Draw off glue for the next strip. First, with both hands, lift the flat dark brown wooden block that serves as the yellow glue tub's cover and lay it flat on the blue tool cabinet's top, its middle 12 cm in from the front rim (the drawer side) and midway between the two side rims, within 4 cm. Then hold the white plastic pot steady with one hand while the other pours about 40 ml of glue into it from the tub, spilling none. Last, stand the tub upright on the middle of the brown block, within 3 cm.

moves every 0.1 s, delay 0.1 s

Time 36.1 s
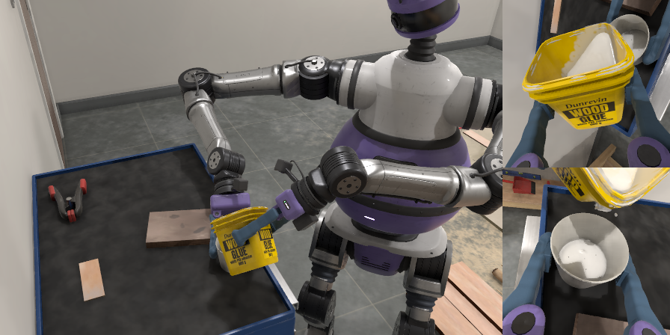C534 R491673427512545412401500486076e460635551 L498649414426568499547553570085e615631432

hold
hold
hold
hold
hold
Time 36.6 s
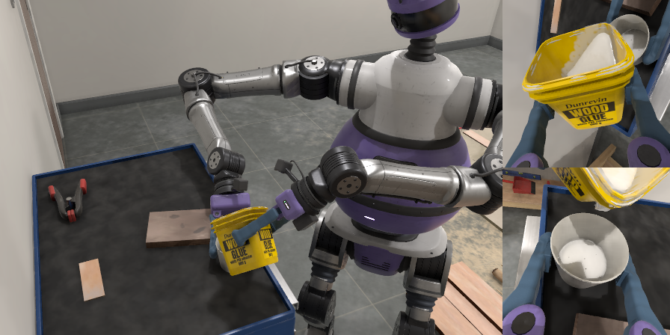C534 R491673427512545412401500486076e460635551 L498649414426568499547553570085e615631432

hold
hold
hold
hold
hold
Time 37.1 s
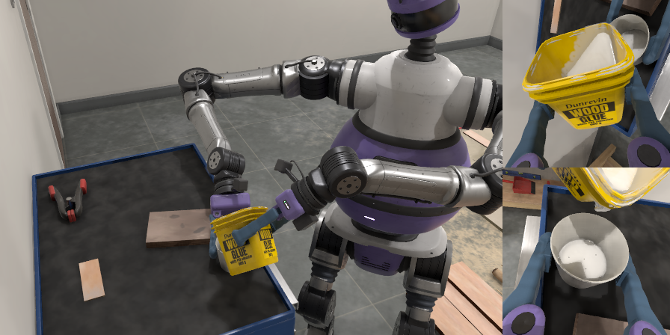C534 R491673427512545412401500486076e460635551 L498649414426568499547553570085e615631432

hold
L500499501
hold
hold
hold
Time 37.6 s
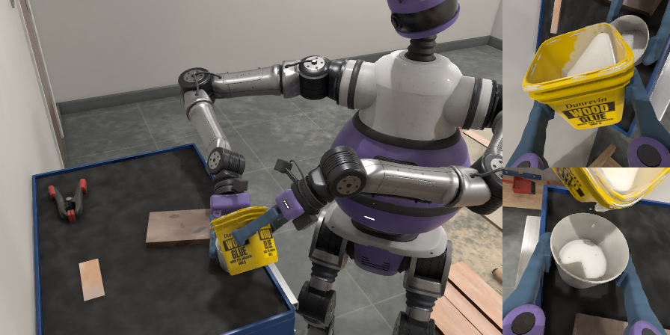C534 R491673427512545412401500486076e460635551 L498649414426568499547553570085e615631433

L500498501
hold
hold
hold
hold
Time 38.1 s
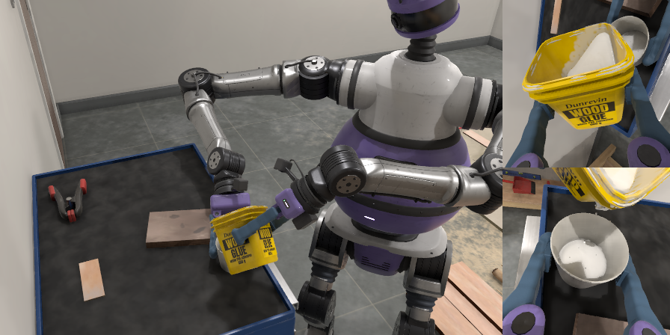C534 R491673427512545412401500486076e460635551 L498649414426568499547553570085e615631433

hold
hold
hold
hold
L500498501
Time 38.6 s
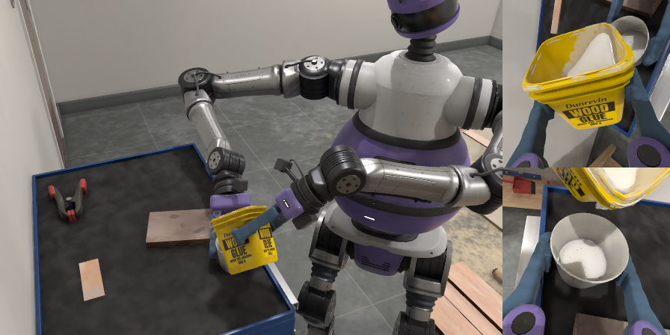C534 R491673427512545412401500486076e460635551 L498649414426568499547553570085e615631433

hold
hold
hold
hold
hold
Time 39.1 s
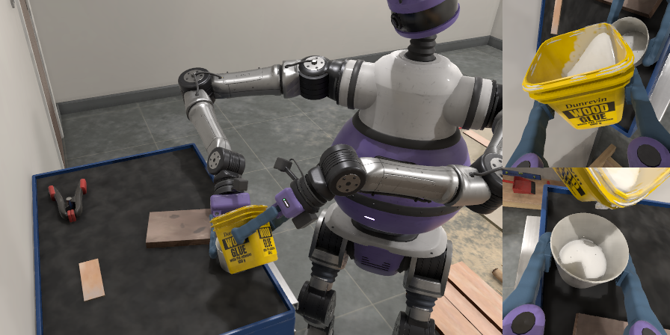C534 R491673427512545412401500486076e460635551 L498648414426568499547553570085e615630433

hold
L500499501
hold
hold
hold
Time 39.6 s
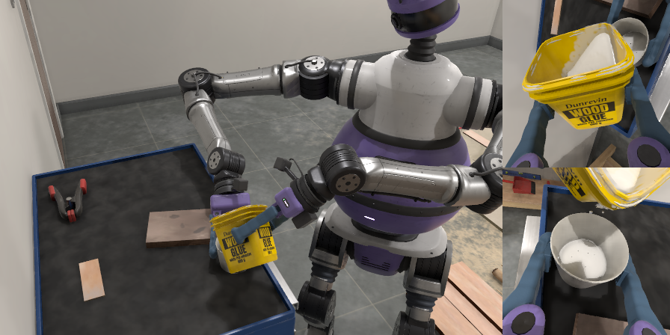C534 R491673427512545412401500486076e460635551 L498648415426568499547553570085e614630433

hold
hold
hold
L500498501
hold
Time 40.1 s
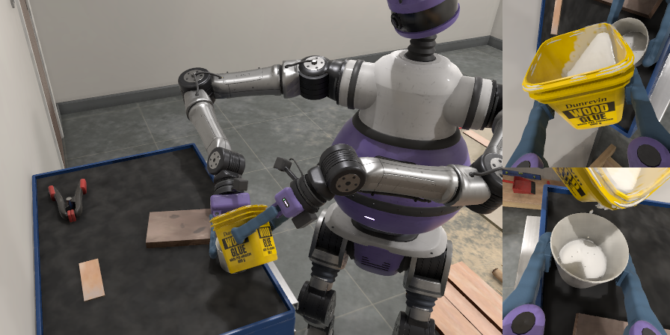C534 R491673427512545412401500486076e460635551 L498648415426568499547553570085e614630433

hold
hold
hold
hold
hold
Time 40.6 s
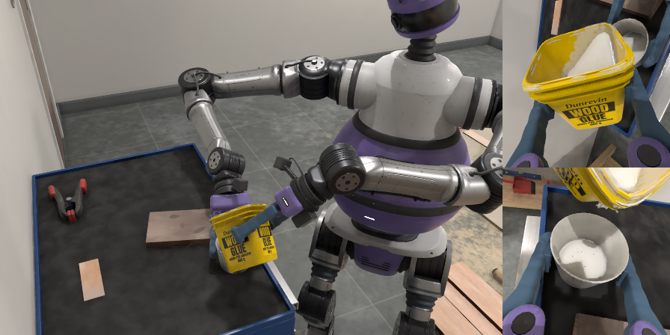C534 R491673427512545412401500486076e460635551 L498648415426568499547553570085e614630433

L500499501
hold
hold
hold
hold
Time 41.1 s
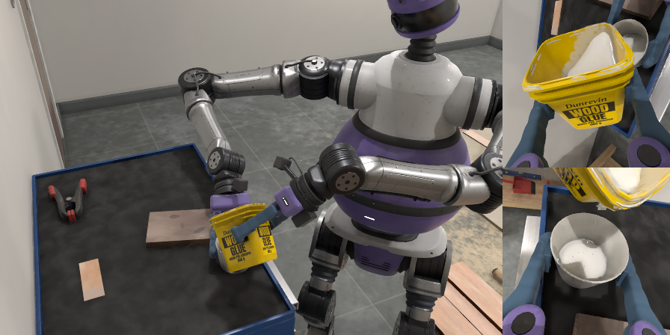C534 R491673427512545412401500486076e460635551 L498648415426568499547553570085e614630433

L500498500
hold
L500499501
hold
hold
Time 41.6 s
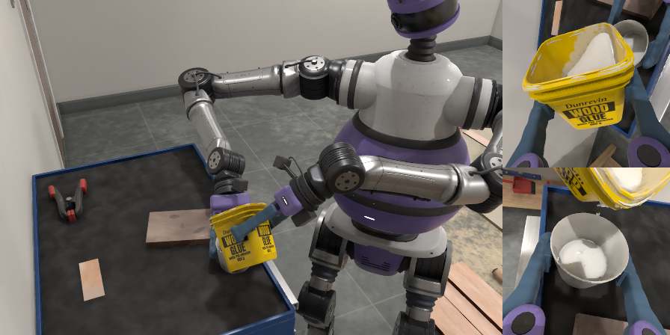C534 R491673427512545412401500486076e460635551 L497648415426568499547553570085e614630433

hold
hold
L500498501
hold
hold
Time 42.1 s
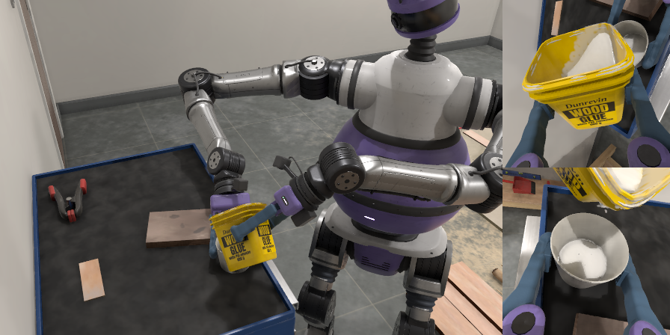C534 R491673427512545412401500486076e460635551 L497648415426568499547553570085e614630433

hold
hold
hold
hold
hold
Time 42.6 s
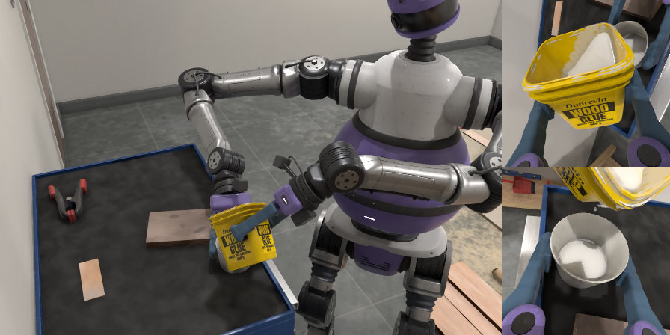C534 R491673427512545412401500486076e460635551 L497648415426568499547553570085e614630433

L500499501
hold
hold
hold
hold
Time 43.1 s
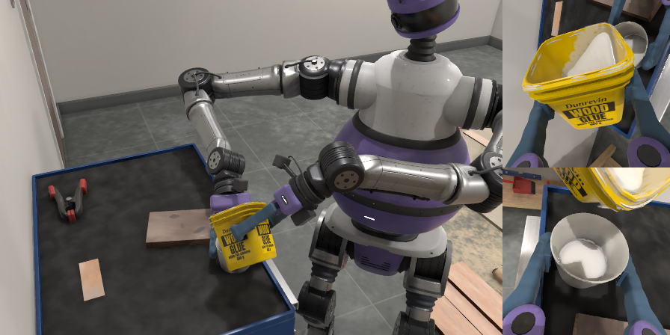C534 R491673427512545412401500486076e460635551 L497648416426568499547553570085e614630433

hold
hold
hold
hold
hold
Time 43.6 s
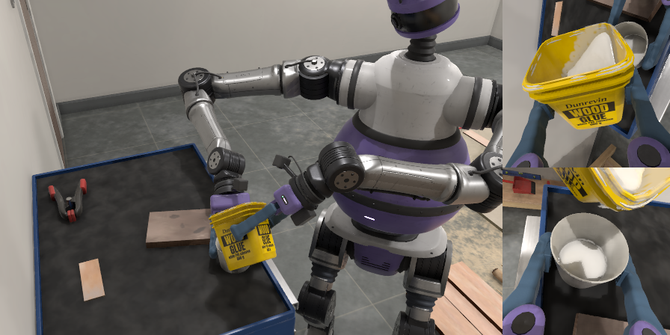C534 R491673427512545412401500486076e460635551 L497648416426568499547553570085e614630433

hold
hold
hold
hold
hold
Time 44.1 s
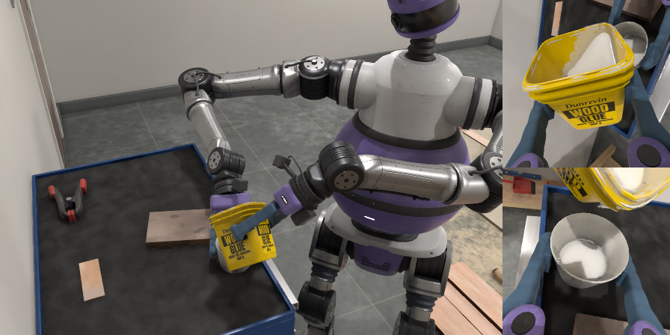C534 R491673427512545412401500486076e460635551 L497648416426568499547553570085e614630433

hold
hold
hold
hold
hold
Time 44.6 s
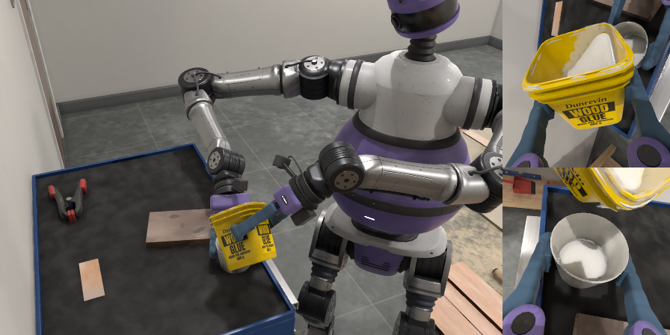C534 R491673427512545412401500486076e460635551 L497648416426568499547553570085e614630433

hold
hold
hold
hold
hold
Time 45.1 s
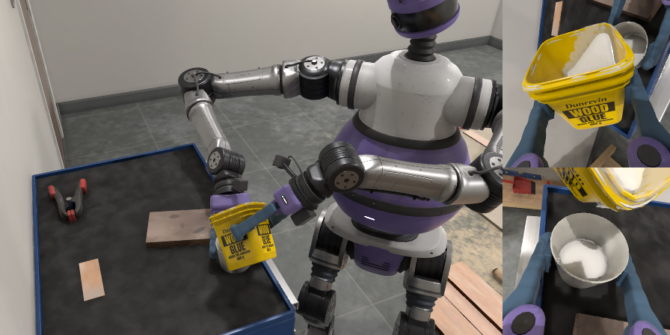C534 R491673427512545412401500486076e460635551 L497648416426568499547553570085e614630433

hold
hold
hold
hold
hold
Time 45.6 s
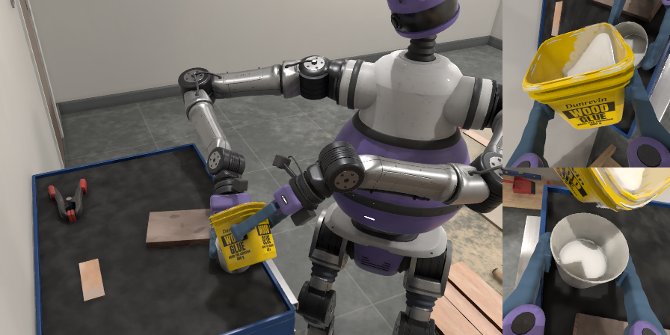C534 R491673427512545412401500486076e460635551 L497648416426568499547553570085e614630433

hold
hold
hold
hold
hold
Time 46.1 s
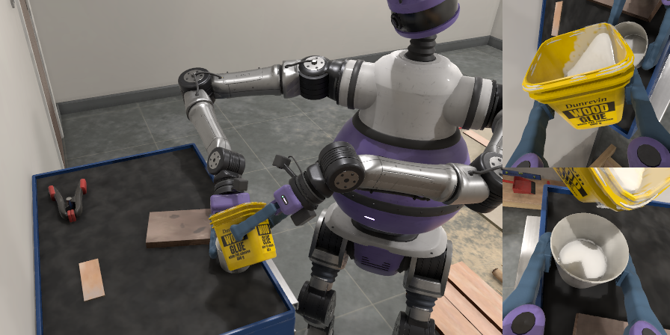C534 R491673427512545412401500486076e460635551 L497648416426568499547553570085e614630433

hold
hold
hold
hold
hold
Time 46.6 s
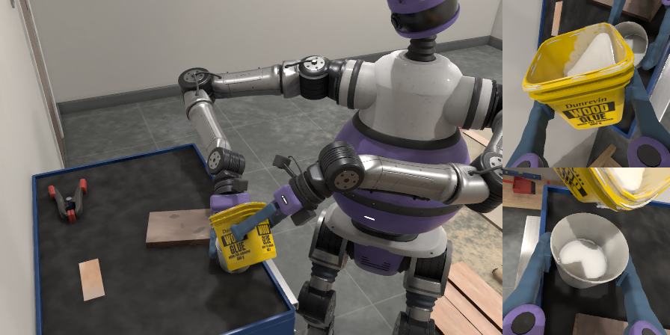C534 R491673427512545412401500486076e460635551 L497648416426568499547553570085e614630433

hold
hold
hold
hold
hold
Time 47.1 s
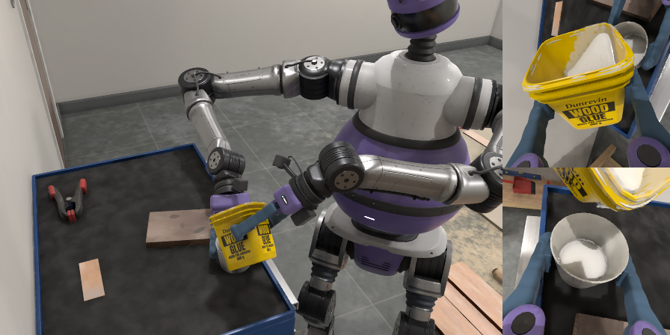C534 R491673427512545412401500486076e460635551 L497648416426568499547553570085e614630433

hold
hold
hold
hold
hold
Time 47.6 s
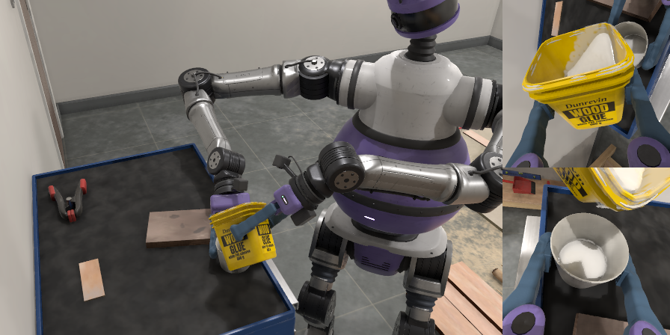C534 R491673427512545412401500486076e460635551 L497648416426568499547553570085e614630433

hold
hold
hold
hold
hold
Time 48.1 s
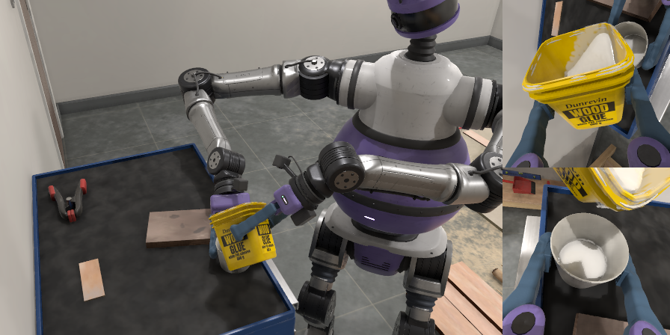C534 R491673427512545412401500486076e460635551 L497648416426568499547553570085e614630433

hold
hold
hold
L500498500
hold
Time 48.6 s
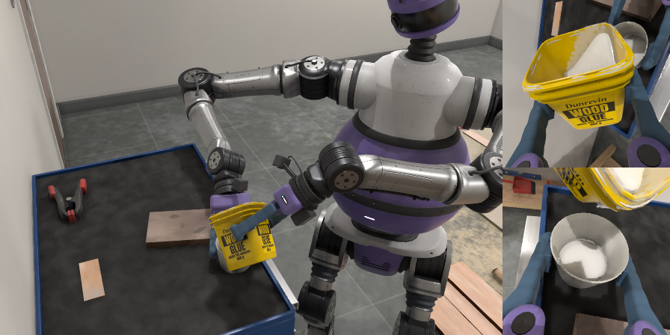C534 R491673427512545412401500486076e460635551 L497648416426568499547553570085e614630433

hold
L501499501501500500500
hold
hold
L500499500500500501500
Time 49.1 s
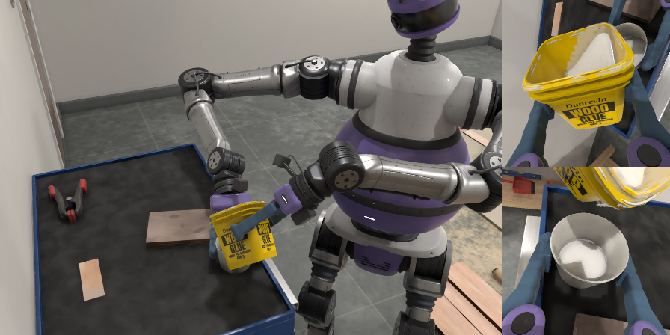C534 R491673427512545412401500486076e460635551 L497647416426568499547552571085e614630433

hold
hold
hold
hold
hold
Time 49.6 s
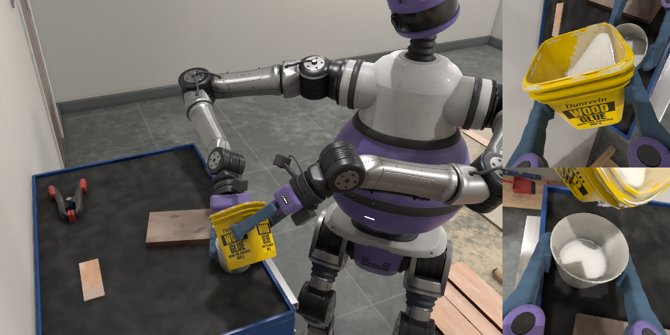C534 R491673427512545412401500486076e460635551 L497647416426567499547553571085e614630433

L500499500501500500500
hold
hold
L501498500
hold
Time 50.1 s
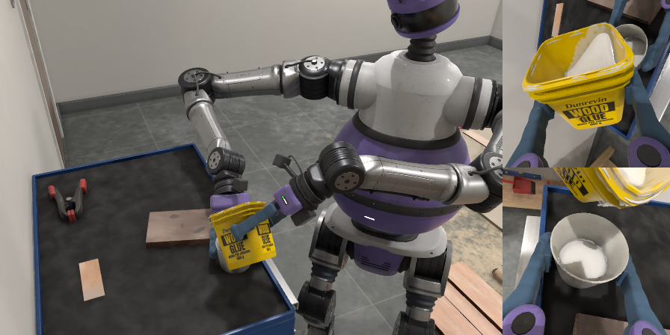C534 R491673427512545412401500486076e460635551 L497647416426567500547552571085e614630433

L500499500500500501500
hold
hold
hold
hold
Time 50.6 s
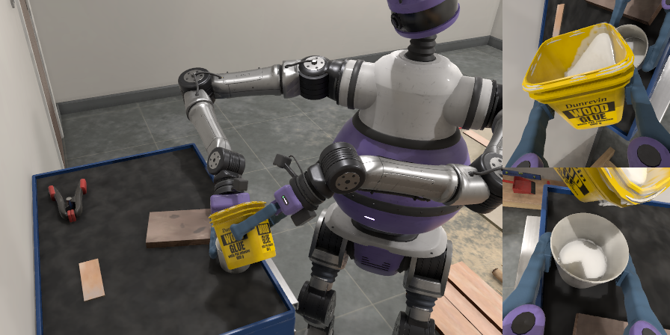C534 R491673427512545412401500486076e460635551 L497647416425567500547552572085e614630433

L501499500501500500500
hold
hold
L500498500
hold
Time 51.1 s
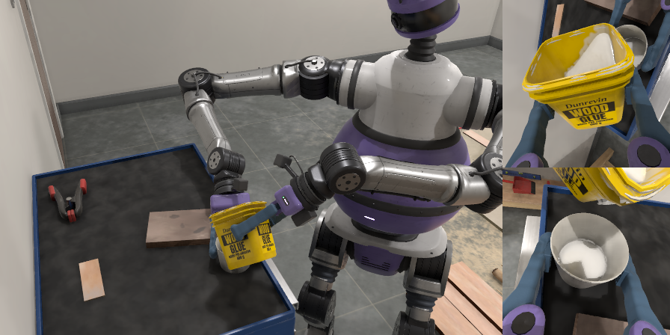C534 R491673427512545412401500486076e460635551 L497647416426567501547551572085e614630433

hold
L500499501500500501500
hold
hold
hold
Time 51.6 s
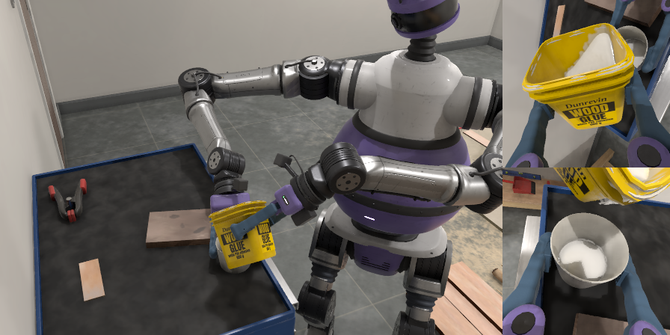C534 R491673427512545412401500486076e460635551 L497647416425566501546551572085e614630433

L501499500501500500500
hold
hold
L500499500
hold
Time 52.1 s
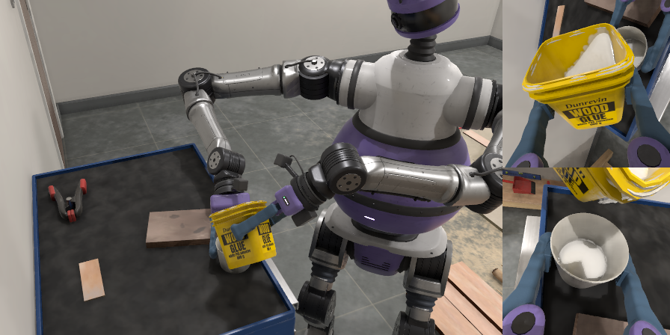C534 R491673427512545412401500486076e460635551 L497647416425566501546551573085e614630433

L500498500
hold
hold
L500499501501500501500
hold
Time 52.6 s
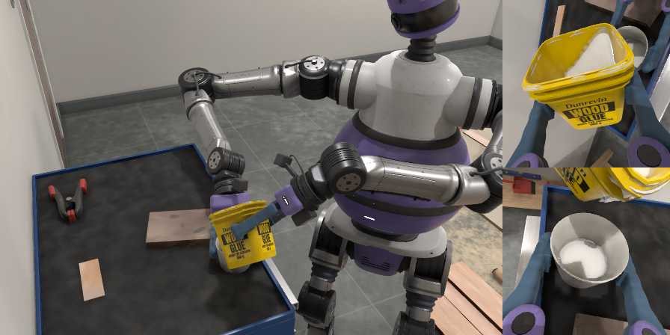C534 R491673427512545412401500486076e460635551 L497647416425566502546550573085e614630433

hold
hold
hold
hold
hold
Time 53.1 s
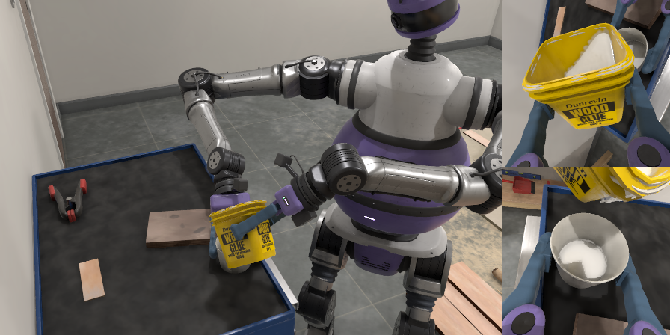C534 R491673427512545412401500486076e460635551 L497647416425566502546550573085e614631433

hold
hold
hold
L502496497508500503500
L503494495515500507500
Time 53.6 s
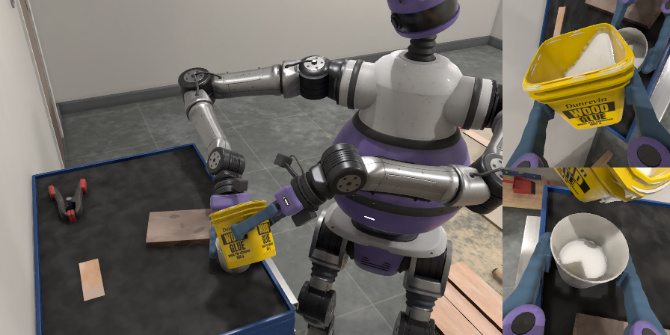C534 R491673427512545412401500486076e460635551 L497646415424564505545547576085e614631433

L503495493517500508500
L503495493517500507500
L503494494517500507500
L502495495517500508500
L502495495517500508500
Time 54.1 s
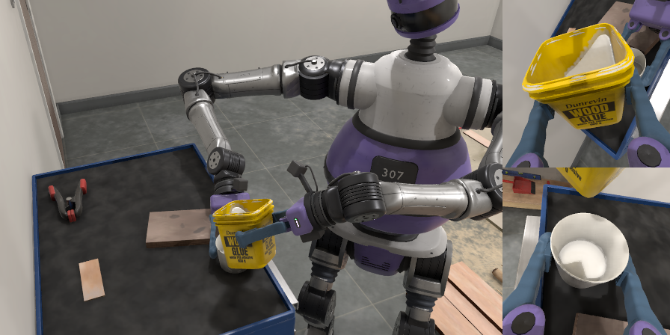C534 R491673427512545412401500486076e460635551 L499643412416548524540526588085e615637433

R500499501 L502495495517500507500
R498493504 L502495496516500507500
R495486510 L500497499516499507500
R491480521 L494498508513497506500
R486478531 L487499517509495505500
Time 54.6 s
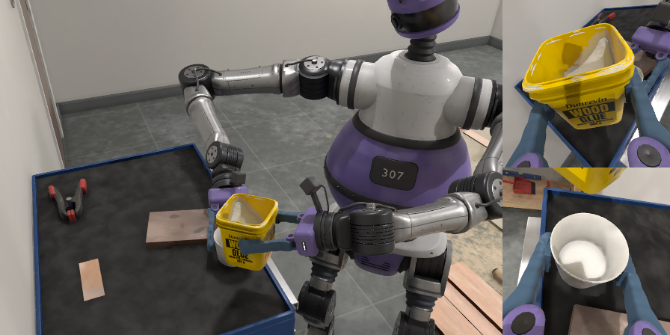C534 R489668432512546412401500487076e460631557 L498642411410528534537503593085e614642435

R482482538 L482501526505495503500e498521508
R480488541 L480502530502494501500
R480494542 L479502530500494500500
R480498543 L480503531500494500500
R480500544 L480503531500494500500
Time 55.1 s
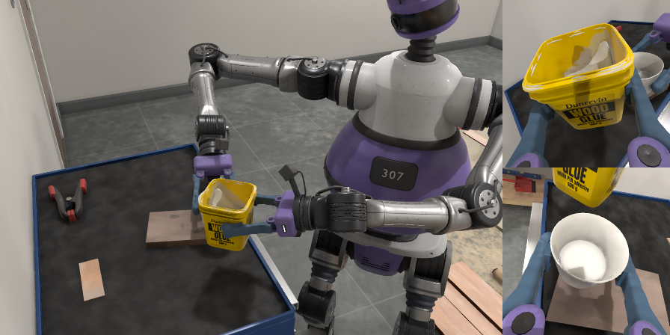C534 R478662455512545412401500487076e467624582 L488643427406524525526500597085e613650439

R479500543e521495542 L480503530500494500500
R478500543500499501500e524502540 L479503530500494501500
R479500543e525508538 L479503530500494501500
R480500544 L480505530500494500500
R480500543499500500500 L481507529500494500500
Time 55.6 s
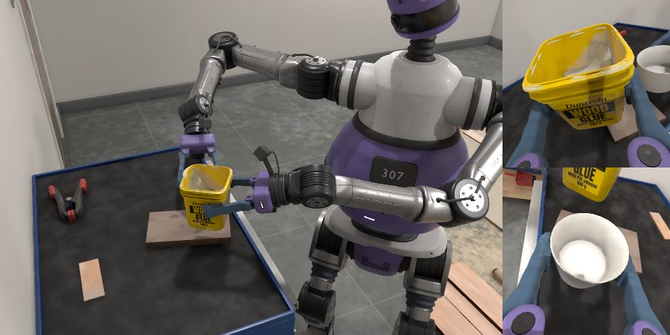C534 R466662479512545412401499486076e481625604 L476646444404524514514500599085e607650444

R479501543 L483514526500495500500
R479501543 L485521522500496500500
R479502543 L491525514500497500500
R480505541 L496525507500498500500e498507506
R483514535 L499521503e501503501
